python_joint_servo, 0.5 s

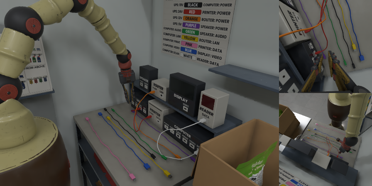R joints -22 33 24 82 -4 33 -44, 662 249 123, 14 1 -99, -93 34 -13, 20. Torso joints 389. Base. Camera 85 -756 660, 50 77 -40, 84 -54 0
arm.servo_j([-0.391, 0.574, 0.416, 1.435, -0.078, 0.575, -0.767])
arm.gripper.move(0.020)
torso.move(0.389)
base.move(0.000, 0.000, 0.000)

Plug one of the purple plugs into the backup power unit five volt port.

arm.servo_j([-0.397, 0.697, 0.417, 1.335, -0.010, 0.499, -1.165])
